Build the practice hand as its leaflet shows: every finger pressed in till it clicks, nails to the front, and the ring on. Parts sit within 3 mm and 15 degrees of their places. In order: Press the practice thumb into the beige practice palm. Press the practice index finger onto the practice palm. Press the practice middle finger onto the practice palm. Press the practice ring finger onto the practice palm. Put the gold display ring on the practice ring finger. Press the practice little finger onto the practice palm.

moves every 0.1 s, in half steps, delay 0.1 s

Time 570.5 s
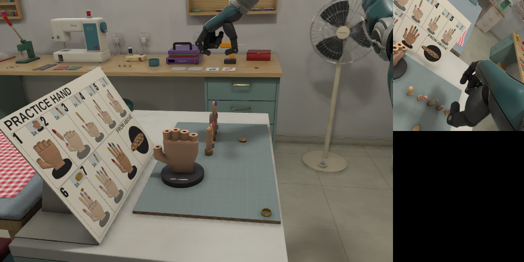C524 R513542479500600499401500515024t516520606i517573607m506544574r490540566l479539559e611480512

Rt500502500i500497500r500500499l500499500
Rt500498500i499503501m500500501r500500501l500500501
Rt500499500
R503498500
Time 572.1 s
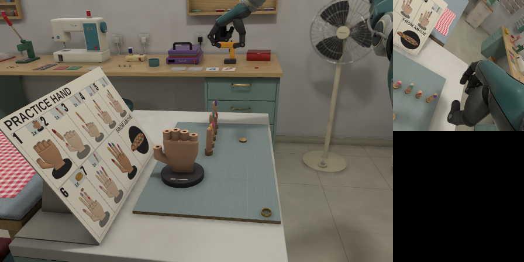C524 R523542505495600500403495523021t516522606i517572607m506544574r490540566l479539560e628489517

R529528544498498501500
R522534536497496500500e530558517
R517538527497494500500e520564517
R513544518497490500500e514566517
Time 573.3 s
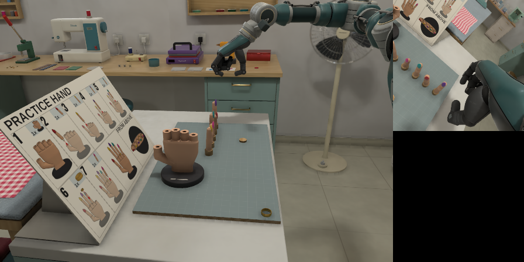C524 R524567510496600495400496495021t516522606i517572607m506544574r490540566l479539560e632523526

R472522463507474499500
R472518463510474500500e461520506
R473514465510476500500
R476510468511476501500
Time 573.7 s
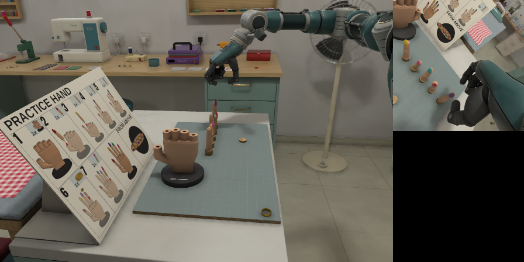C524 R518572503497600500403497476021t516522606i517572607m506544574r490540566l479539560e623529527

R479506471511478501500
R482502476511480501500
R485500479508484501500
R486500483508486501500e478494502
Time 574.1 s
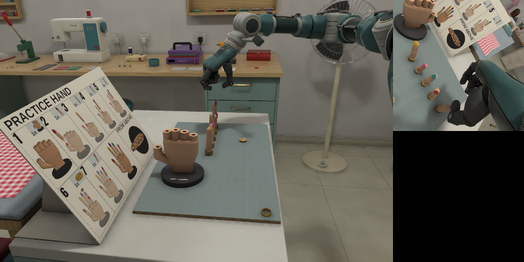C524 R513573498496600507408499461021t516522606i517572607m506544574r490540566l479539560e616533527

R489500486507488499500
R491496489507492499500
R497500490504494499500
R499500493503496500500
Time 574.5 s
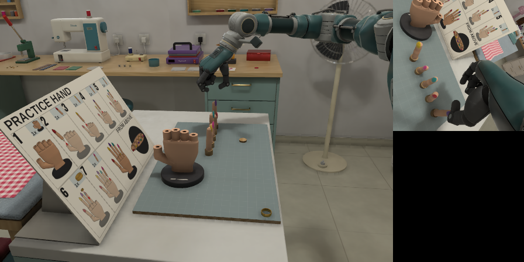C524 R511573496496599512411502455021t516522606i517572607m506544574r490540566l479539560e611532526

hold
hold
Re503478503
hold
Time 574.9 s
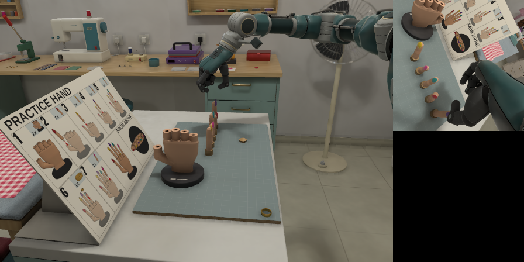C524 R510574496496599513412502453021t516522606i517572607m506544574r490540566l479539560e611532526

hold
R503514497
R502528499
R502548499501500502500
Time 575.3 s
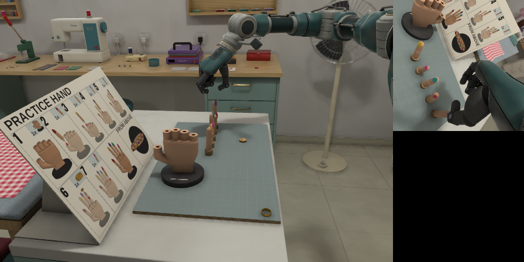C524 R510575496496599513412502453021t516522606i517572607m506544574r490540566l479539560e611530526

R500560497500500503500
R500554497
R502538499
R503520497
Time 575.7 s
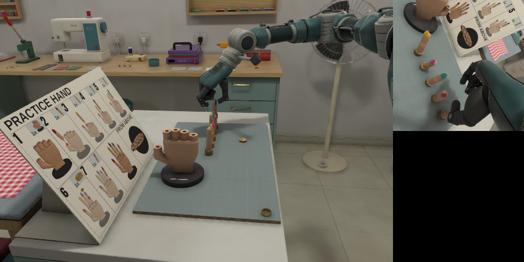C524 R510586496495599512411501454021t516522606i517572607m506544574r490540566l479539560e611532526

hold
hold
hold
R500520497t501505500i501495500
R500540497500502500500
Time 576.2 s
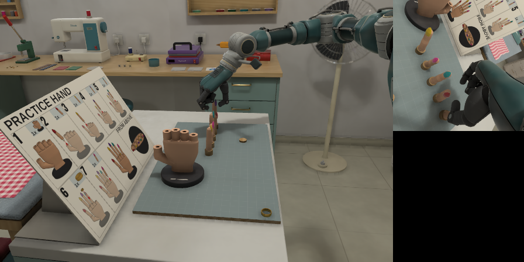C524 R510588496495599512411501454021t516522606i517572607m506544574r490540566l479539560e611532526

R502552499i500495500
R502548499i500495500
R503534497t500501500
R502520496t500502500i500495500
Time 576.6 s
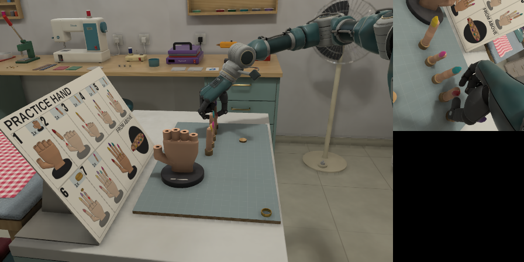C524 R510598496495599512411501454013t517527606i517566607m506544574r490540566l479539560e610534526

Rt500503500i500495500
R502502499t500504500i500495500
Rt500504500i500495500
Rt500501500i500499500
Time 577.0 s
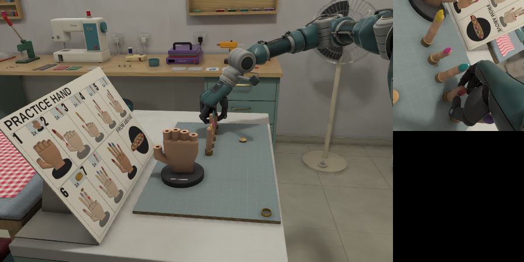C524 R510601496495599512411501454008t517529606i518561608m506543574r490540566l479539560e610535526

Rt501506497i502493496m500500499r500500498l500500499
Rt502514493i503486491m500500497r500500497l501500497
Rt502520489i504481487m500500497r500500497
Rm500500497r500500497l501501497
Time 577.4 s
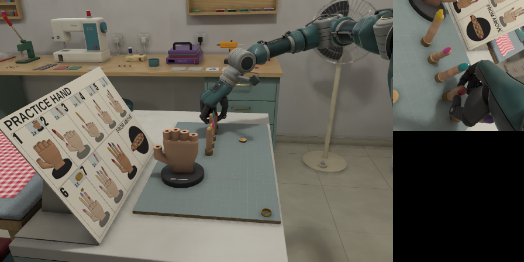C524 R510601496495599512411501454005t518531606i519560608m506544573r490540565l479539559e610535526

R502498496t503521488i504479486m500500497r500500497
R500488497m500500497r500500497l500500498
R500472497m500500497r500500497l500500498
R499448496500502500500
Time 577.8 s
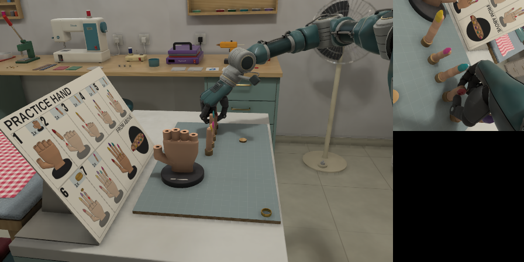C524 R510600496495599512411501454005t518532607i518560609m506544569r490540561l479540555e610535526

R498428491500506500500m500500497r500501497l500501498
R489406481500518500500
R479394468502530499500t502520488i505478485m500500497l500501498
R466400450502546499500e444488495
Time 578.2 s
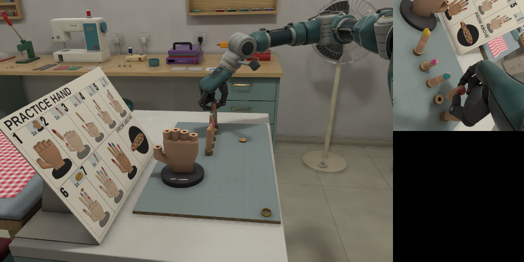C524 R509586494496599512408501460005t518532607i518560609m506544565r490541558l479541553e610533526

R457412439500558500500m500501498r499501499e416488487
R452432433501566502500e394490476
R453448430501570502500e383492465
R451464429500570500500t501521487r500502499l500501499e374490451
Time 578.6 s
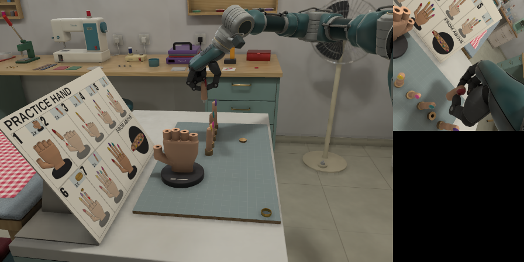C524 R501568483501599513400502497005t518532607i518560609m506544563r490541557l478541552e594530523

R453476430502568499500
R453484430502568499500
R454490429503568500500
R454498429502570499500e393484409
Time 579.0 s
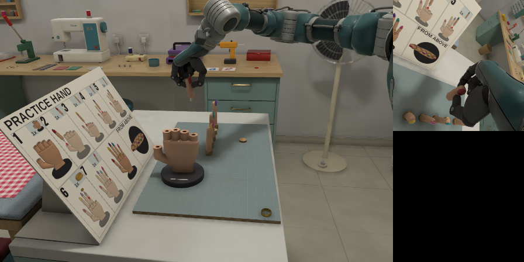C524 R492562469508599511411502545005t518532607i518560609m506545563r490543556l478542551e568528511

R454504429500568500500
R455508431500568500500
R457516432502568499500
R457518432502568499500
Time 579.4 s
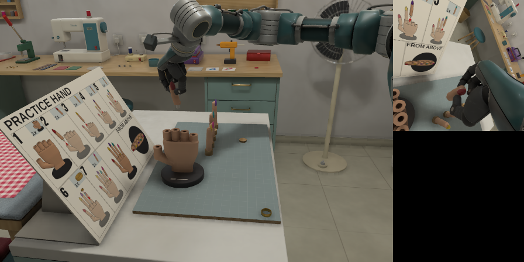C524 R481563452513599504449503586005t517532607i518560609m506545563r490543556l478542551e544526484

R455522433501566502500e447418373
R460528439501562502500e458440371
R466530453503554503500e469484381
R480540467500534500500e482518419
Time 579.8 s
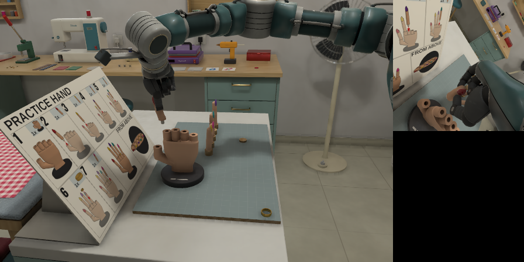C524 R473567440514599499488502599005t517532607i518560609m506545563r490543556l478542551e537515464

R492536484498516501500
R501522494
R503508500
hold
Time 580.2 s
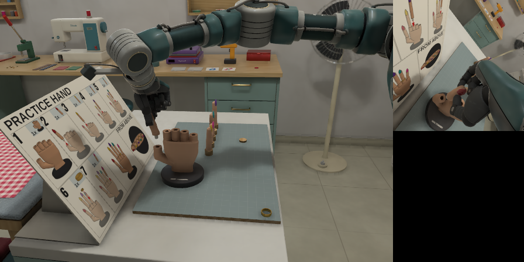C524 R470574436514599497505503600005t517532607i518560609m506545563r490543556l478542551e534519453

hold
R503514495504500505500
R505528493506498508500
R506528495
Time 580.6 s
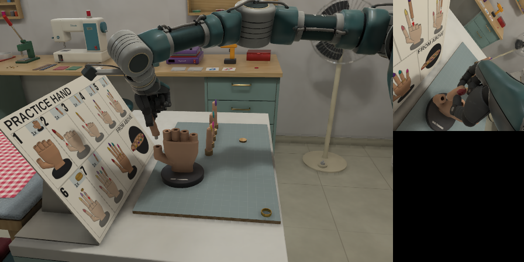C524 R470575436513599497505502600005t517532607i518560609m506545563r490543556l478542551e534519453

R503518497
R503514497
R503512497
hold
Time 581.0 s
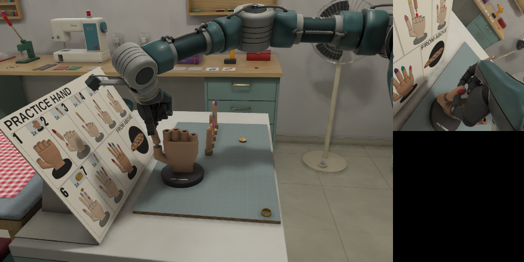C524 R470580435511599499504500600005t517532607i518560609m506545563r490543556l478542551e534522454

hold
hold
R503508497
R503518497
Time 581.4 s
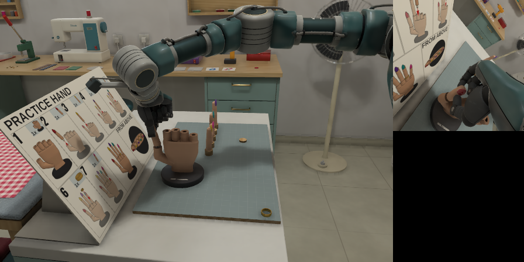C524 R470581435511599499504500600005t517532607i518560609m506545563r490543556l478542551e534523454

R503522497
R503524497
R503526497t503520489i505478484
R503522497t503520488i505478485
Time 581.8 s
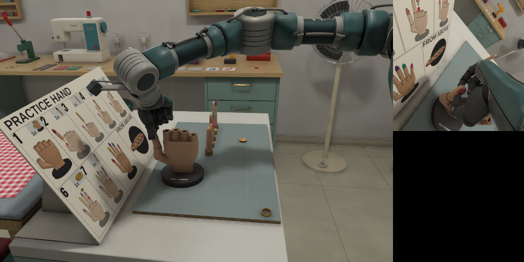C524 R470583435510600499504500600005t517532606i518560609m506545563r490543556l478542551e534524454

R502514499
R502506499
R503498497
R503494497
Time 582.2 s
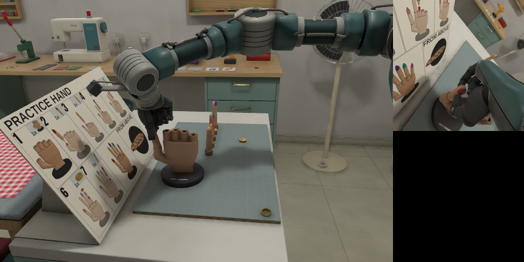C524 R470583435510599499504500600005t517532606i518560609m506545563r490543556l478542551e534524453

R503492497
hold
hold
R503496497t501511494i502488493
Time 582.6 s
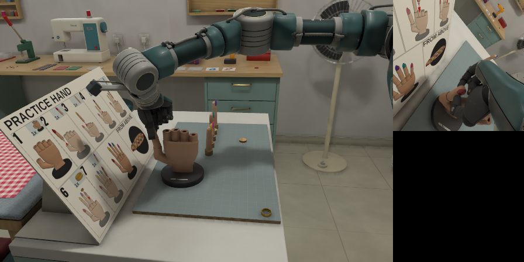C524 R470583435511599499504500600005t517532607i518560609m506545563r490543556l478542551e534523454

R502498499t500500499i500499500
Rt500499500i500501500
Rt500498500i500502500
R503496497t500497500i500502499
R503490497i500503499
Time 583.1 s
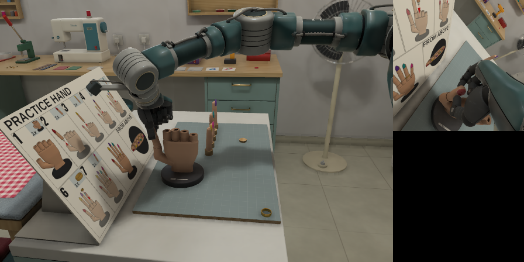C524 R470583435511599499504500600008t517530607i518562609m506545563r490543556l478542551e534523454

R503476497t500492501i499509499m500499504r500498503l500498503
R503462497t500491500i499510499m500498507r500497504l500499503
R502452499t500494500m500499509r500498506l500499503e501474494
R502450499t500498499r500500504l501498504e502470493
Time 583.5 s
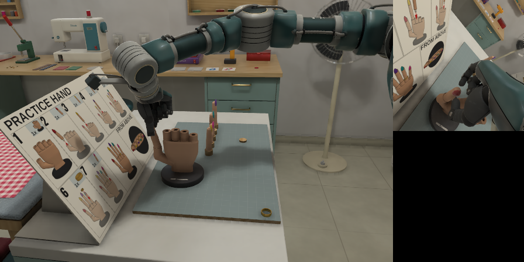C524 R470577435511599499504501600021t517521608i517571608m506543568r490541559l478541553e534519454

R503466497m500501504r500500503
Rr500500502l501499503
Rm500500502r500500502
R502500499m500500501r500500502l500500502
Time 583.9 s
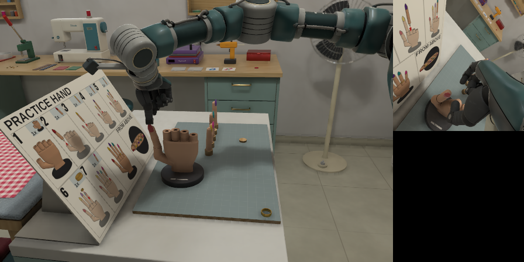C524 R470571435511599499504500600022t517521607i517573608m506544573r490540563l479539557e535517454

Rr500500502
Rl500500502
R506496501501494502500
R512492505501484502500
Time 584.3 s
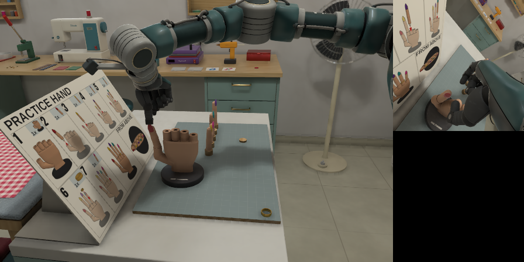C524 R470571435511599499503500600022t517521607i517573608m506543574r490541566l478539559e535517454

R523490512500470500500
R532492520498454501500
R539498525500440503500e536458587
R546504527500432503500e547452591
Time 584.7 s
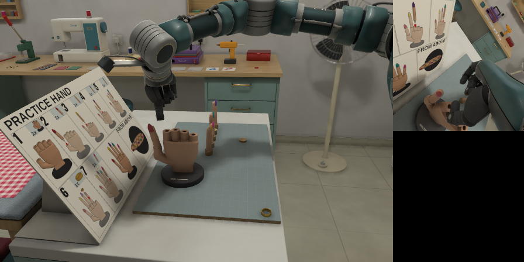C524 R475570439509600502477500597022t517521607i517573608m506543574r490541566l478539560e538513465

R550506529498430501500
R550510529497428500500
R550510529498428501500
R550512529498428501500
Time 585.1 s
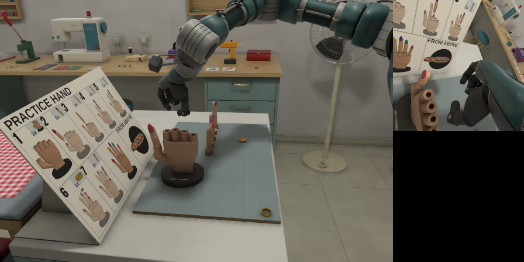C524 R484572446506600505432500573022t517521607i517573608m506543574r490541566l478539560e548507486

R551512530498428501500
R551514530498428501500
R550516532497426500500
R548520530497426500500
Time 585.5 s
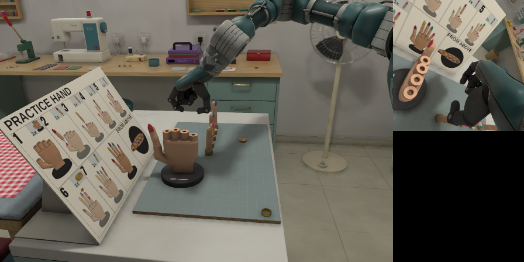C524 R495575453501600507404499529022t517521607i517573608m506543574r490541566l478539560e565509506

R546520530497432500500
R543522527497440500500
R532526520497454500500
R519532510497472500500e533512514
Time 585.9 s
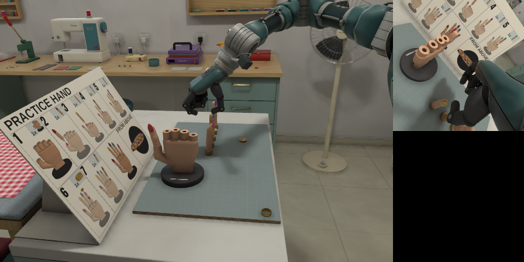C524 R503580460498600505402499482022t517521607i517573608m506543574r490541566l478539560e584516519

R508528504500486500500
hold
hold
hold
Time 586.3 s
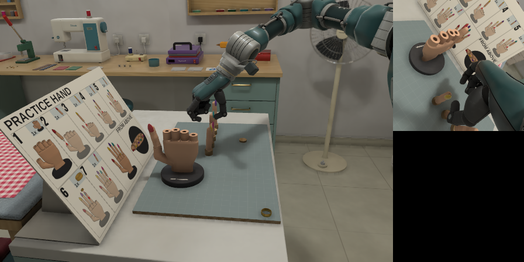C524 R505584461498600504404499473022t517521607i517573608m506543574r490541566l478539560e588517521

R503520497500498500500t500503500i500497500
R503542497500496500500t500505500i500495500
R503552497499496498500i500495500
R503548497t500503500i500495500
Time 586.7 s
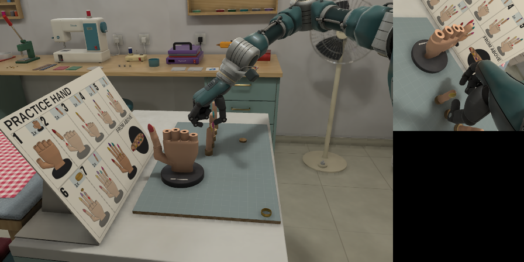C524 R505591461498600504404500471016t517525607i517568608m506543574r490541566l478539560e587520521

R503536497500498500500i500495500
R502522496t501502500i501495500
Rt501503500i501495500
R502502499t500504500i500495500
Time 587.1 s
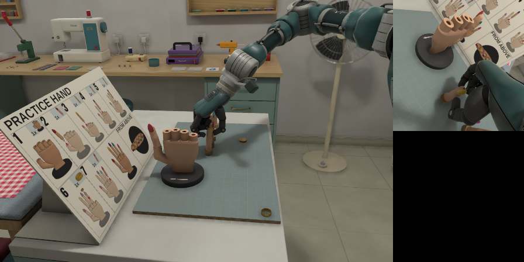C524 R505597460499600504405500470011t517527607i518563608m506543574r490541566l478539560e586522520

Rt500504500i501495500
Rt500504500i501495500
Ri500499500
Rt501506496i501493495m500500499r500500499l501500499
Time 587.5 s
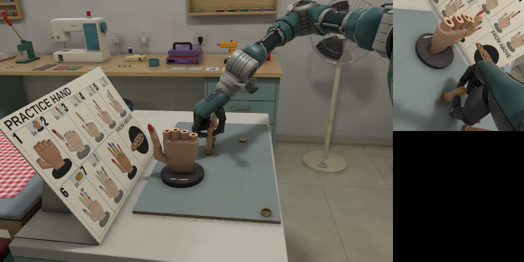C524 R505597461498600504405500470005t518531607i519559609m506543574r490541566l478539560e586523520

Rt502514491i503486490m500500497r500500497l501500497
Rt502519488i504481486
R502496496t501517491i504482489m500500497r500500497l501500497
R502486496t501512494i503486492m500500497r500500497l501501497
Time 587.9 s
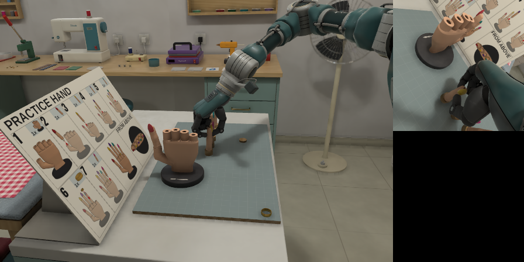C524 R505597461498600504405500470004t518532606i518559608m506544571r490540563l479539557e586523520

R500472497500504500500t500509495i502488493m500500497
R492456491500518500500t500507495i502490494m500500497r500500497l500500498
R485446482500536500500t500507496m500500497l500500498e474476488
R473440470501554502500t500508495i502489493m500500497r500501497l500500498e447468474
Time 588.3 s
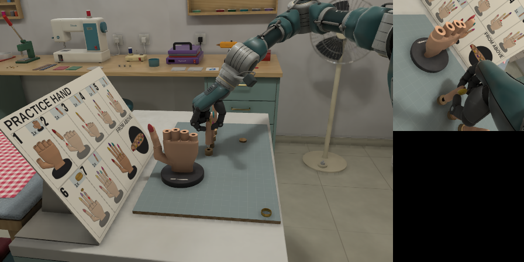C524 R503589459499600503401500483004t518533606i518559608m506544567r490540559l479540554e584520519

R466438466503566500500m500500497l500501498
R464440463502574499500t501510494i503487492r500501498
R465442464500576500500t501512493i503485491m500501498r500501498l500501499
R466444466500574500500t501514492i503484489l500501499e417466431
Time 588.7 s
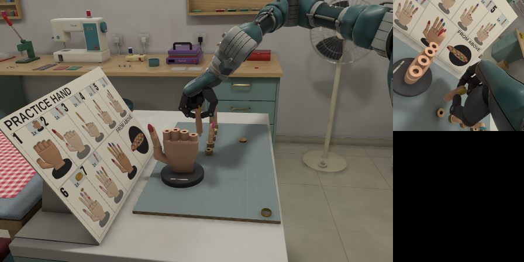C524 R497578453501600504404500527004t518533606i520559609m506544564r490541557l479540552e572514512

R466446466502574499500t502516490i502482487m500501499r499501499e418462420
R465450464502574499500t502518489i503480485r499501499e422466412
R465452464503574500500
R465454464502574499500r500501500
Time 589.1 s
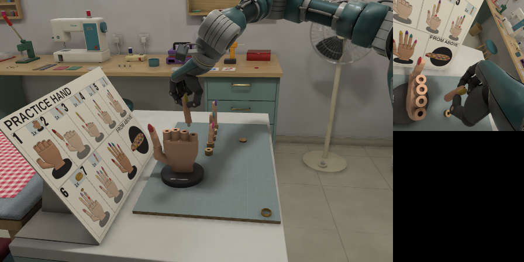C524 R490567446503600502431500572004t518533606i518559608m506545563r490542556l478541551e556507496

R466456466502574499500e445464400
R466462466502574499500e456446388
R468462467503572500500e464452384
R472472469501566502500e468484399
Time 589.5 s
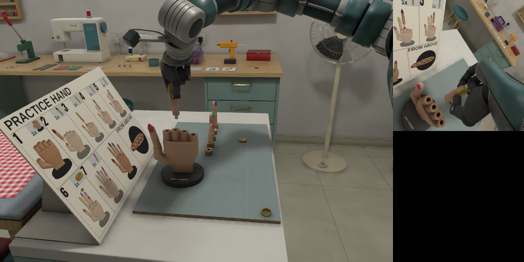C524 R483558439505600501478500598004t518533607i518559608m506545563r490543556l478541551e545500475

R475484474501556502500e471510418
R483508483500538500500
R492524491500520500500
R499520496500508500500
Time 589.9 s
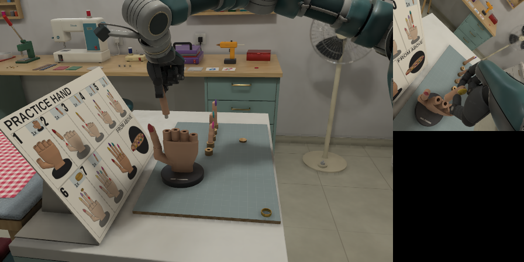C524 R478557434505600499513500599004t518533607i518559608m506545563r490543556l478541551e539499458

R502508499t501514492i504483489m500500499l500501500
Rt501509495i503487492m500501498r500501499l500501499
Rt500506496i502490494m500501499
hold
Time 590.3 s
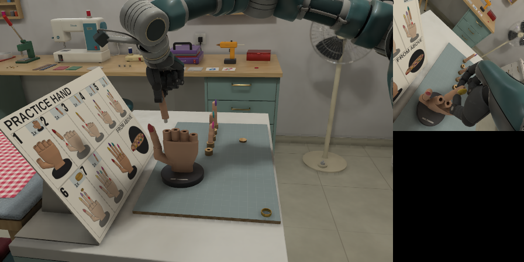C524 R478559434505600499515500599005t518533607i520559609m506546561r490544555l478542550e539501457

R503506497501494502500
R503514497501490504500
R505518496501488504500
R503518497501490504500
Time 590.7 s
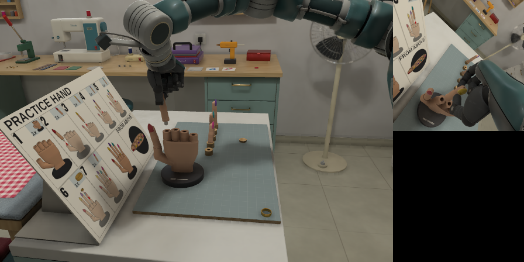C524 R478561434503600499510500599005t518533606i518559608m506546562r490544555l478542550e539501458

R503516497
R502514499
R503514497
R503512497
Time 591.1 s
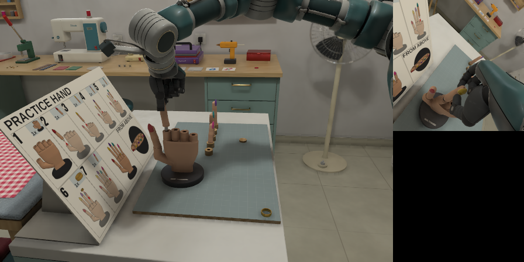C524 R478565434502600500507500600005t518533606i518559608m506546562r490544555l478542550e539503460

R503508497
hold
hold
hold
R500506497
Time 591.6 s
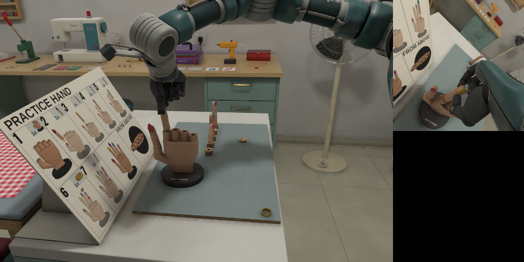C524 R478566434502600500507500600005t518533606i518559608m506546562r490544555l478542550e538504460

R500516497
R503522497
R503522497
R503524497t500508496i503487492m500499501r500499501l500499501
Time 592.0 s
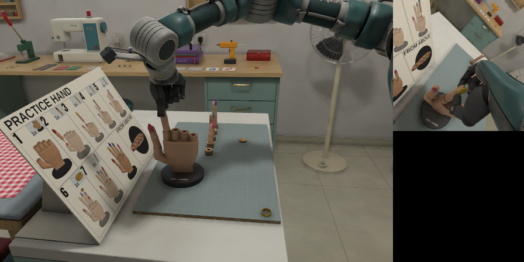C524 R478568434501600500507500600005t518533606i518559608m506546562r490544555l478542550e538505460

R503520497t500510496i503485492
R502510499t501513493i502484491
R499500498t501515492i501482490
R502494499t503517491i503480488e501492494
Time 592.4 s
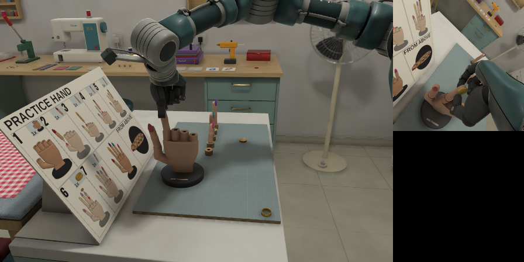C524 R478569434501600500507500600004t517533605i519560608m506545562r490543556l478541551e538505460

R504488499t503518490i504480487
R503488497t504518489
R503488497
hold
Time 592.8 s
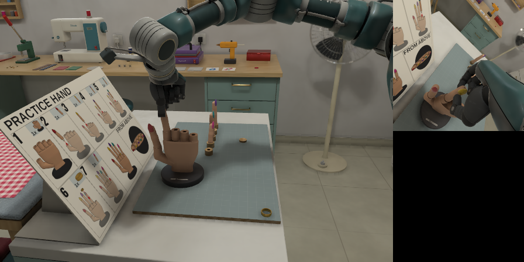C524 R478568434502600500507500600004t518533607i518559609m506545562r490543556l478541551e538504460

hold
Rt503522486i505478485
Rt502517490i504483489
R502494499t500506497i501494497
R502498496t500500499i500501499
Rt500498499i500502499
R503498497i500502499
R502496499t501497500i500502500
